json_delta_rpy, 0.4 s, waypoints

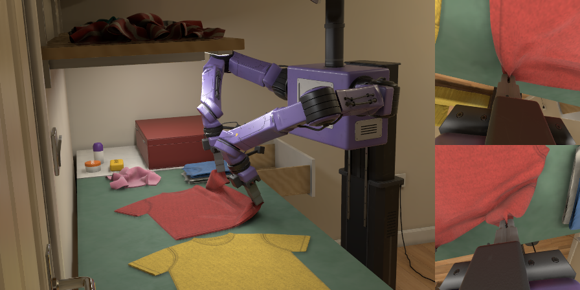R 376 -218 881, -13 4 -99, -30 -95 0, 3. L 383 47 841, -43 1 -90, -3 -100 0, 3. Base. Camera 1212 1486 1398, -43 -88 -22, -90 44 -4

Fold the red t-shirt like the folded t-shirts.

{"right": {"position": {"x": -13.0, "y": 1.7, "z": -3.7}, "rotation": {"roll": -0.2, "pitch": -0.7, "yaw": -1.7}, "grip": 0.00}, "left": {"position": {"x": -3.1, "y": 0.9, "z": -2.0}, "rotation": {"roll": 0.0, "pitch": -2.3, "yaw": 0.0}, "grip": 0.00}}
